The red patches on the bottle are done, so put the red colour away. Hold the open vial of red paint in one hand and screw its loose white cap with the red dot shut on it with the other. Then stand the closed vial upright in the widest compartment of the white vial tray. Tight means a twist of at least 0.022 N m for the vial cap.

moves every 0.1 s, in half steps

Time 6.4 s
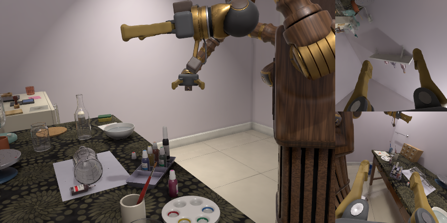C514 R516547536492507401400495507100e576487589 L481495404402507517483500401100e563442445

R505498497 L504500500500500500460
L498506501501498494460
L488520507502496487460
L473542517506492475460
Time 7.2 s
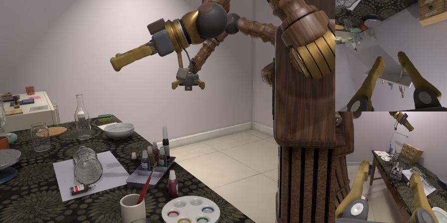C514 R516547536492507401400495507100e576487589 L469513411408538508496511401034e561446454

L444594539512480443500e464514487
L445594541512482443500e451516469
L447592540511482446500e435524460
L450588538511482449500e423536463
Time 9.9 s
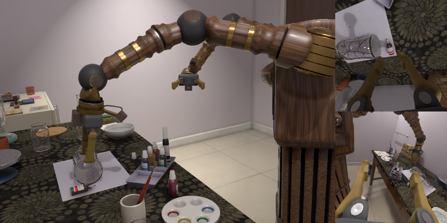C514 R516547536492507401400495507100e576487589 L440575433480598503543512411034e522492452

L497558514
L489586516501498502500
L487596513
L490588506
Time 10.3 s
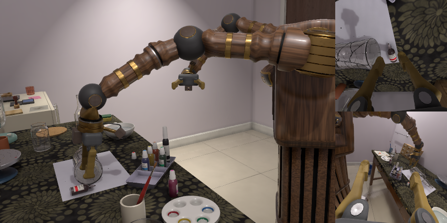C514 R516547536492507401400495507100e576487589 L437588436480598503544512411034e519502451

L493574504
L498552501
L502534499
L504516500
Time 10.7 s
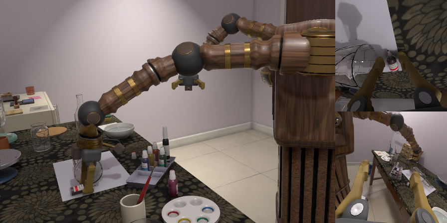C514 R516547536492507401400495507100e576487589 L435600436479598503544512411034e517512448

L507506500
hold
hold
hold
L511494498500500500484
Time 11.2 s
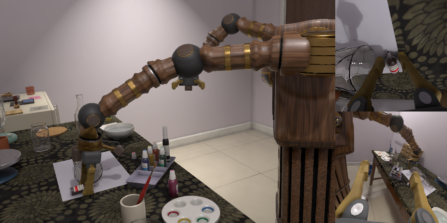C514 R516547536492507401400495507100e576487589 L435601436479598503544512411034e517514447

hold
hold
L510494496501500502500
hold
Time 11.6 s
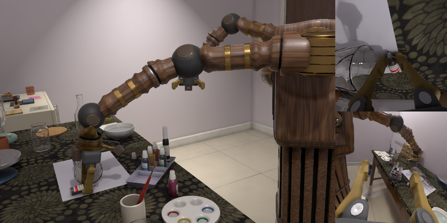C514 R516547536492507401400495507100e576487589 L435601436480598503544512411023e517514447

L509494499501500502494
R505498497500502500460 L511488498502500499500
R504500495497504499460 L513478499
R506500491493510497460 L520454497504500495500
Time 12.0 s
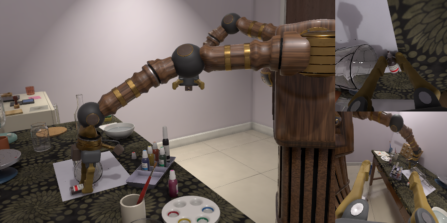C514 R516547536491506401400496508088e576487589 L435600436480598503544512411023e517513447

R506502487489516497460 L527426498506500491500
R507504484486520497473 L531400497508500486500
R508504483485522495500 L536382497510500482500
R507504481485522495500 L542376503511498479500e497462469
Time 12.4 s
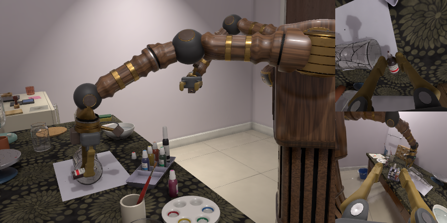C514 R517548533481499402402499519042e578489592 L438585436487599507545512412023e518503448

R507504481485522495500 L550376512514496477500e501460471
R507506481485522495500 L563386530517490478500e506458487
R508504483485522495500 L574402548521482477500e513460506
R508506483487522494500 L583420571524476478500e520460521
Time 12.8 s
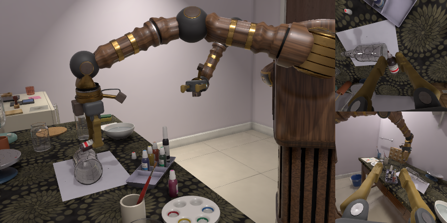C514 R518549530468491406405504531042e581492596 L447565440498599516551515415023e522488449

R508504483485522495500 L589436584527472479500e524462528
R507504481485522495500 L590450593527470479500e528468534
R508506483485524495500 L591460594527468479500e530472538
R508504483485522495500 L590466600525466480500e533474538
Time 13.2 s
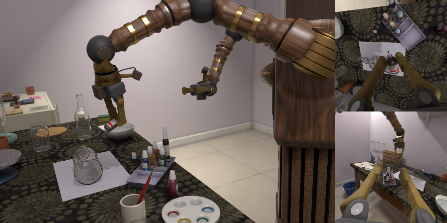C514 R518550527455484412410511543042e583496599 L461556455506595531567520429023e531476457

R508506483485522495500 L590472600526466482500e535470530
R508504483485522495500 L591478602526466482500e535460511
R508506483485522495500 L591482602526466482500e531452490
R508506483485522495500 L589484603526464482500e528448473
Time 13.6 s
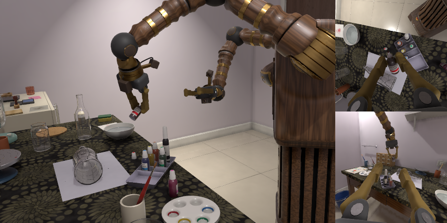C514 R519551524444478420418518554042e584502601 L477552472507588547583521448023e541465461

R508506483485522495500 L589484603526464484500e526454470
R506506482485522495500 L589482603526466484500e523462469
R507506481485522495500 L589482603526466484500e522472479
R508506483486522492500 L588482601526466482500e514478477
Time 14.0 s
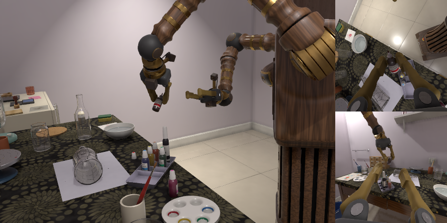C514 R520552522433473431426526562042e583509602 L491549490504580561593519470023e550454455

R508506483485522495500 L588482601526464482500e512484485
R508506483485522495500 L587482599526466484500e511490495
R508506483485522495500 L586484598526466484500e510496505
R508504486488520496500 L575486583522470486500e494502494
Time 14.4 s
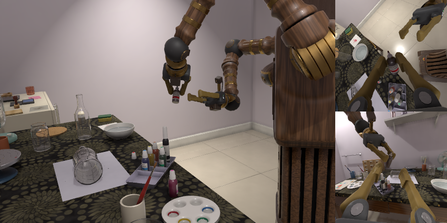C514 R521554519423470443436534569042e581517600 L506546508497569572599512492023e557448453

R507504489491516496500 L558488563516478488500e482506490
R505502490493510497500 L537492538510486494500
hold
hold
